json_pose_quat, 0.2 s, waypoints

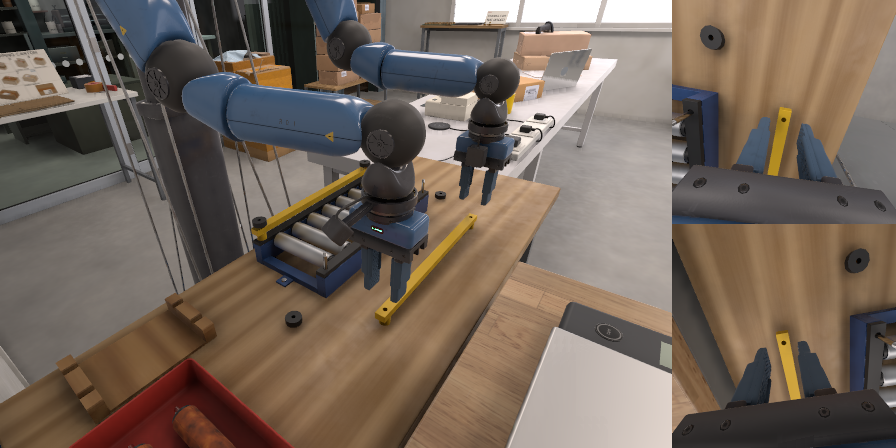R 558 -134 77, -1 0 -100, -100 2 1, 34. L 564 213 77, -1 0 -100, 100 -2 -1, 34. Base. Camera 766 -497 435, -54 66 -52, 79 61 -4
{"right": {"position": [0.558, -0.134, 0.077], "rotation": [0.003, 0.699, -0.715, -0.002], "gripper": 0.034}, "left": {"position": [0.564, 0.213, 0.077], "rotation": [0.003, -0.714, -0.700, 0.002], "gripper": 0.034}, "base": [0.000, 0.000, 0.000]}

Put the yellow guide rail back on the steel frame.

{"right": {"position": [0.557, -0.134, 0.064], "rotation": [0.001, 0.699, -0.715, 0.000]}, "left": {"position": [0.564, 0.213, 0.064], "rotation": [0.001, -0.713, -0.701, 0.001]}}
